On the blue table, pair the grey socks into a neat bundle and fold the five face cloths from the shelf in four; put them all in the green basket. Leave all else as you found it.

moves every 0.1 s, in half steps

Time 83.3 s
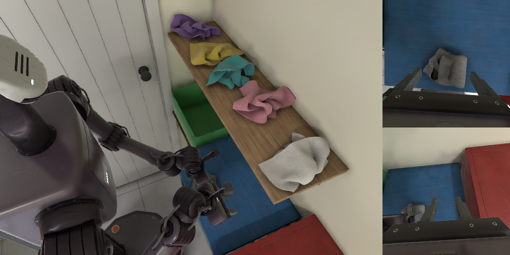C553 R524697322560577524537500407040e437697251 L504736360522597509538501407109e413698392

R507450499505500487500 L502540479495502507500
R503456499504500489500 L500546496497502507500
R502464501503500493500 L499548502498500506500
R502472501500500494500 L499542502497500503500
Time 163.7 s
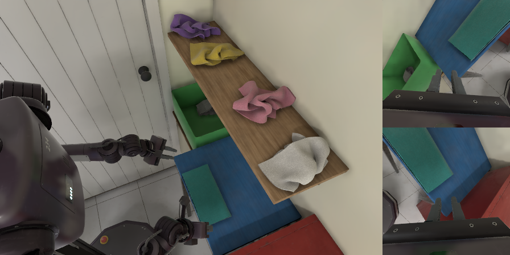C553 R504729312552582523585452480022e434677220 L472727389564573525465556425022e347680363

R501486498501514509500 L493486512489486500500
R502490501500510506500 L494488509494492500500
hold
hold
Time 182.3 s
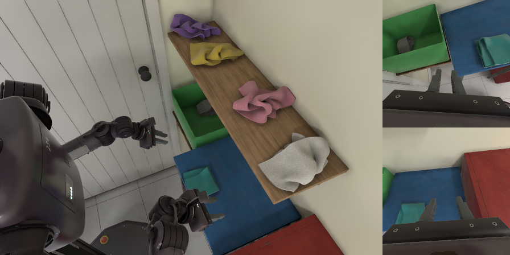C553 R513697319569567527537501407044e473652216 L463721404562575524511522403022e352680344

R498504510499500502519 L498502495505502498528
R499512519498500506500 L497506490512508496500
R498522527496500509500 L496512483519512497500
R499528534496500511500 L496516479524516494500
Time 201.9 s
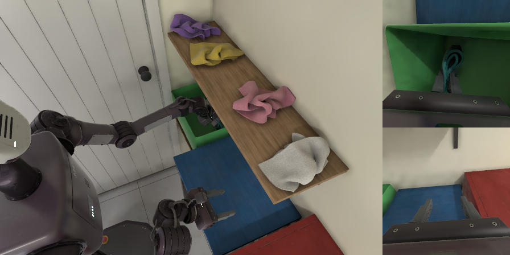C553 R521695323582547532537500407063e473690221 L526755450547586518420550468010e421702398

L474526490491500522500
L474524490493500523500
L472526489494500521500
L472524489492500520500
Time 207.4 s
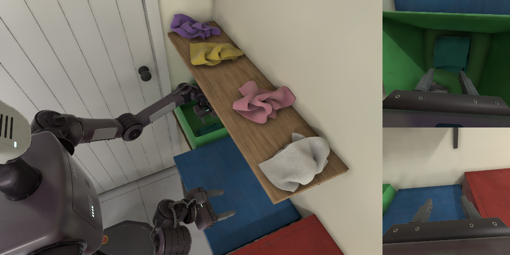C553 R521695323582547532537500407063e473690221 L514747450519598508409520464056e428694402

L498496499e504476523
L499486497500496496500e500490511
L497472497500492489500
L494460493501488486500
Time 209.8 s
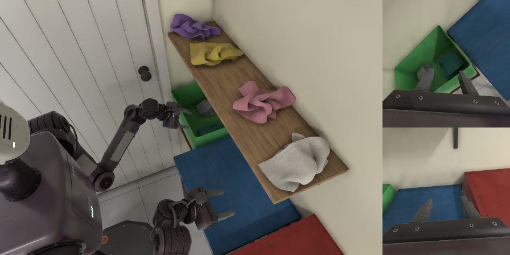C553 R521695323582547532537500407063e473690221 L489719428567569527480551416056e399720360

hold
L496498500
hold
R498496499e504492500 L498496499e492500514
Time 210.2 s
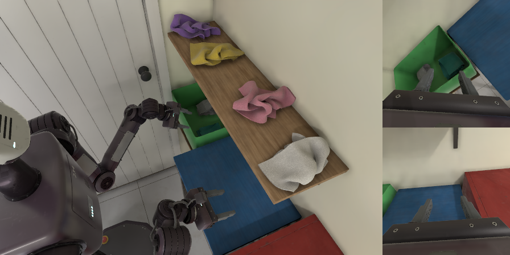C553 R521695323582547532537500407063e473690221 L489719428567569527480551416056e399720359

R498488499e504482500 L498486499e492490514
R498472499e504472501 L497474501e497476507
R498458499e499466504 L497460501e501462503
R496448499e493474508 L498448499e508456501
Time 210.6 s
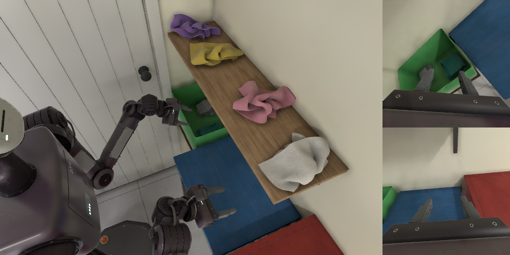C553 R521688323582547532537500407063e473686221 L489712428567569527480551416056e399715360

R496444499e485484516 L498442499e516454498
R497450501e494470509 L498450499e506456500
R499454502e501458503 L497456501e500458504
R498456499e504454500 L497458501e495460507
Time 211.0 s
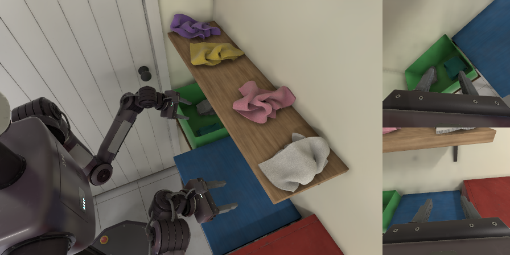C553 R521678323582547532537500407063e471679223 L489702428567569527480551416056e401705360

R496456499e502456501 L497456501e498460506
R498456499e502458501 L496456499e499460504
R498458499e502456501 L496456499e499460504
R498458499e502456501 L497456501e498460506
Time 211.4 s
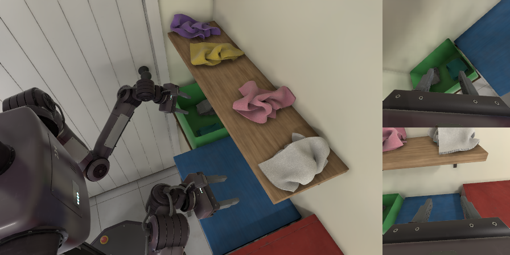C553 R521669323582547532537500407063e471670223 L489692428567569527480551416056e401696359

R498458499e505450498 L497458501e495460507
R498466499e518430488 L497466501e482462512
R498480499e520438487 L498480499e478476513
Re511474494 L496494499
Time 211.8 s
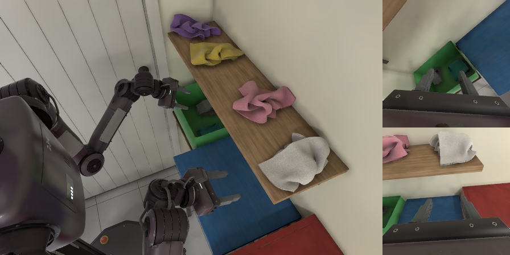C553 R521663323582547532537500407063e473657221 L489687428567570527480551416056e399688361

hold
hold
hold
R496496500
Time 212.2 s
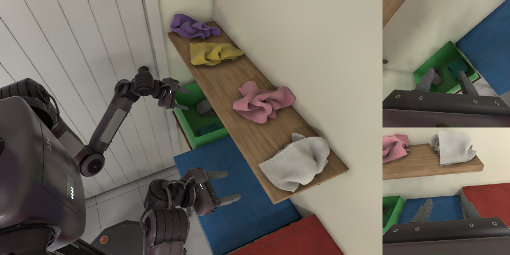C553 R521663323582547532537500407063e473657221 L489687428567569527480551416056e399688360

R496496500502502501516
R498496499508504501500
R502494501516506504500
R504492500522508504500
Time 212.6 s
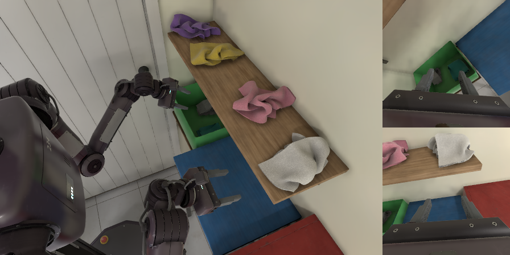C553 R521662323582546533533508406075e474656220 L489687428567569527480551416056e399688360

R502494501526510506500
R504490500527512507500
R504490501527510507500
R504490501527510507500
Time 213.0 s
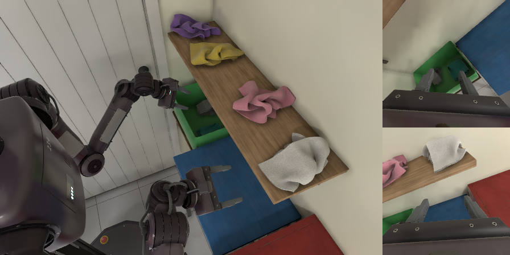C553 R523661323583543536525529408079e476648216 L489687428567569527480551416056e399688360

R504490501527510507500
R503492503527510507500
R504492501527512507500
R504492501527512507500
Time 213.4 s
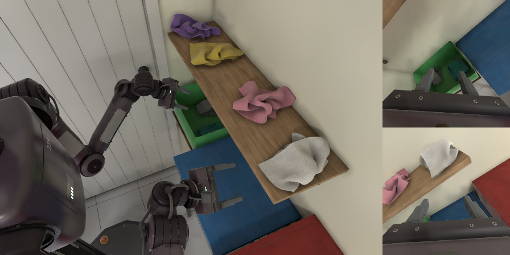C553 R524659324584540537514549414079e478642214 L489687428567569527480551416056e399688360

R504492501527510507500
R504490501527510507500
R502490501527510507500
R502492501527510507500
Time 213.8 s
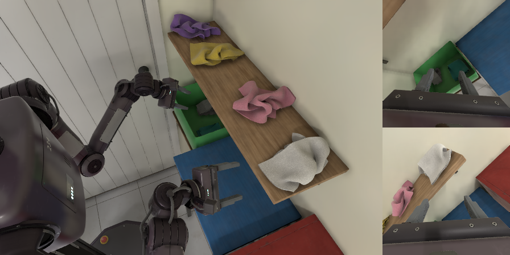C553 R525657324585537538505567426079e479638213 L489687428567569527480551416056e399688360

R504492501526510506500
R504492501526512506500
R504492501527512507500
R504492501527510507500e509484506
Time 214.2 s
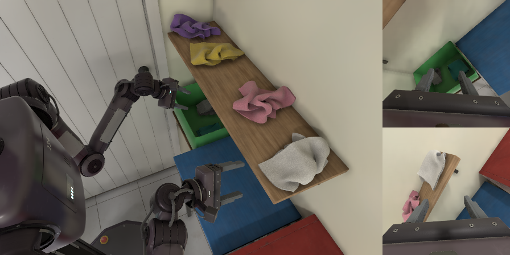C553 R527656324586533538495581441079e481634213 L489687428567569527480551416056e399688360

R502492501527510507500
R502490501527510507500
R502492501527510507500
R504494501527512507500
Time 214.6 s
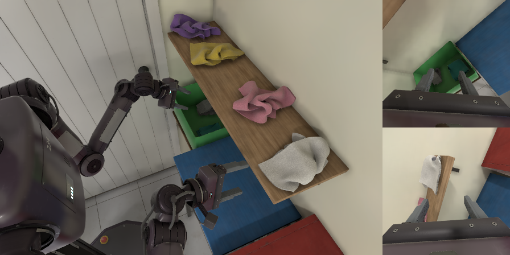C553 R528654325587530538486591460079e483632215 L489687428567569527480551416056e399688360

R504492501526512506500
R504492501526512506500
R502492501526510506500
R500492500524510505500
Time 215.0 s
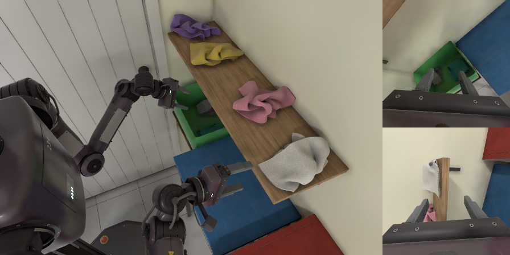C553 R530653325589527536479596480079e486630218 L489687428567569527480551416056e399688360

R500494500520508504500e511490515
R500496500514506503500
R498498499510504502500
hold
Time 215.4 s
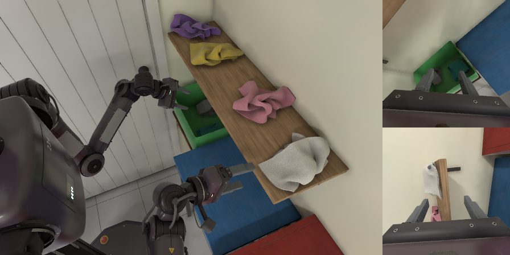C553 R530652325590526535476597491079e488629220 L489687428567569527480551416056e399688360

hold
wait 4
R493500501
hold
hold
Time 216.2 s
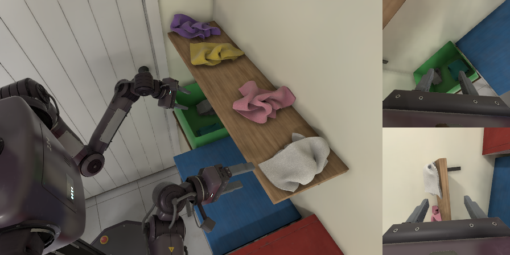C553 R530652325590526536476597491079e489628221 L489687428567569527480551416056e399688360

hold
R509500506
R523500512
R537502515
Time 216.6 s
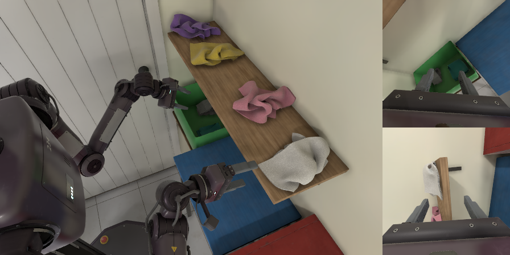C553 R533652326590526535476597491079e487632220 L489687428567569527480551416056e399688360

R543504517
R537506515
R530508512e492536510
R519512507
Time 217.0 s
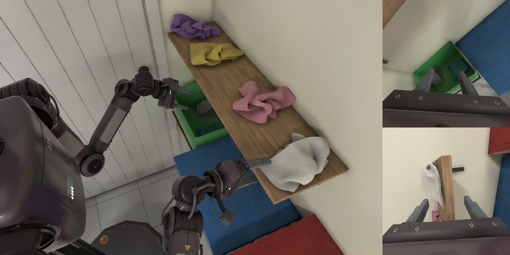C553 R542654330590526535476597491079e485641221 L489687428567569527480551416056e399688360

R507518503
R501518503500500500500
R499518502
R497510501
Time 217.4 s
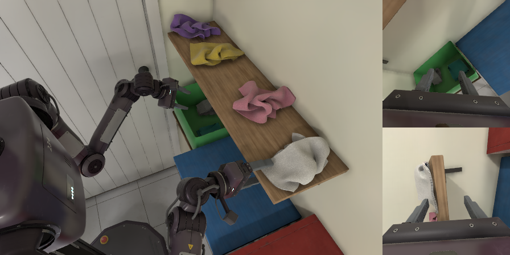C553 R544658330590526535476597491079e485642223 L489687428567569527480551416056e399688360

hold
hold
hold
R496502499
R497504501
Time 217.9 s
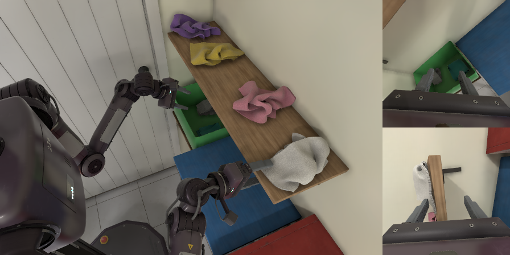C553 R544659330590526535476597491079e485642223 L489687428567569527480551416056e399688360

R497506501
R497506501
R496506499
R496506499
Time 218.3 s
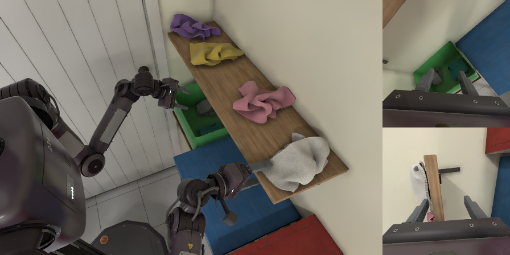C553 R544660330590526535476597491079e485642223 L489687428567569527480551416056e399688360

R498506499
R498506499
R498506499
R498510499
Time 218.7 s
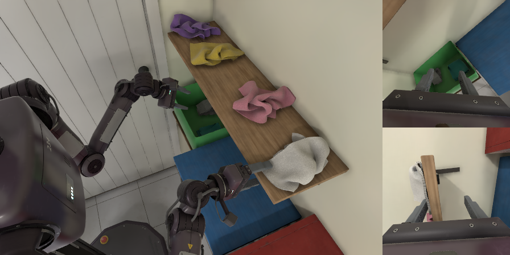C553 R544661330590525535476597491080e485642223 L489687428567569527480551416056e399688360

R498512499
R498500499500500500500
R498498499499500502500
hold
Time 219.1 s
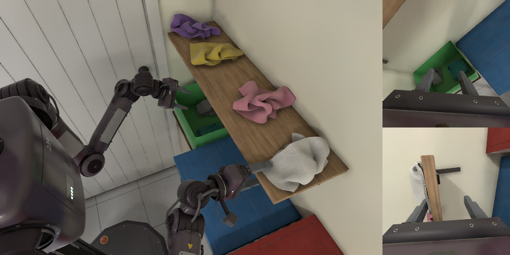C553 R544661330590525536477597491080e485642223 L489687428567569527480551416056e399688360

hold
hold
hold
R491502496497500501500
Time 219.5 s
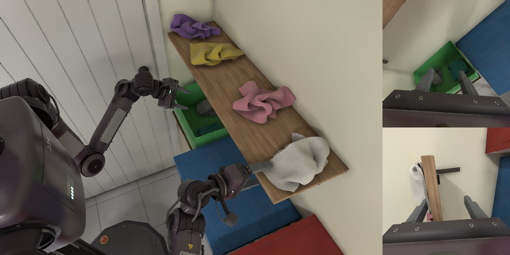C553 R544661330590525536476597491080e485643223 L489687428567569527480551416056e399688360

R485502494
R479502494
R475502492
R475502492
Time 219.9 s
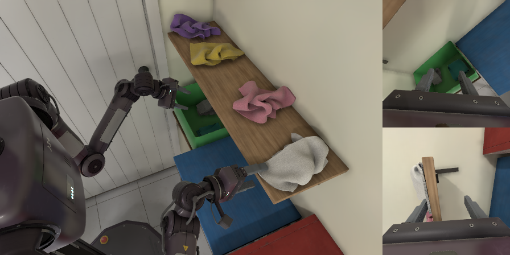C553 R540661329590526535476597490080e485642222 L489687428567569527480551416056e399688360

R475500492
R473502491
R473502491
R475502492
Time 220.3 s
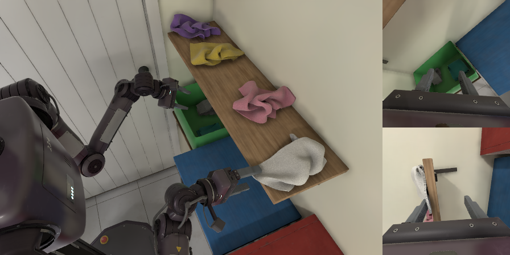C553 R536661327590526535476597490080e485640222 L489687428567569527480551416056e399688360

R479502494499500502500
R483502495e503490499
R486502497e504492501
hold
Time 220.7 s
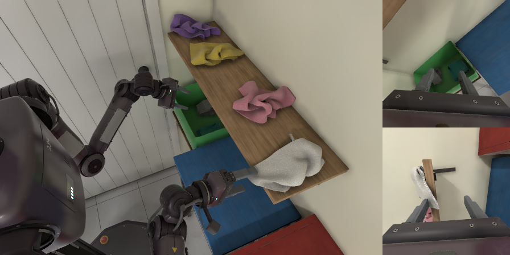C553 R533661326590527536475596490080e486639222 L489687428567569527480551416056e399688360

R494500500
hold
hold
R497494501500500500464
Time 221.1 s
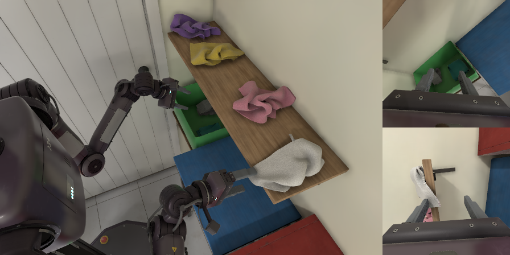C553 R533661326590527535475596490079e486639223 L489687428567569527480551416056e399688360

R499488502
R499482502501500498500
R499478502
R501474503
